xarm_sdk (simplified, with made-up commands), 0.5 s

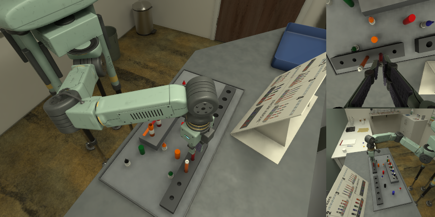R 776 5 122, 0 0 -100, 0 100 0, 9. Base. Camera 934 -261 707, -46 42 -78, 73 69 -5
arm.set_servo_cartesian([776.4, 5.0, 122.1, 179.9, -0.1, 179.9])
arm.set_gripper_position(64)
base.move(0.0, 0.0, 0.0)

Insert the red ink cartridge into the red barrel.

arm.set_servo_cartesian([771.2, 5.5, 189.5, 179.9, -0.1, 179.9])
arm.set_gripper_position(1)
base.move(-0.2, -0.1, 0.0)
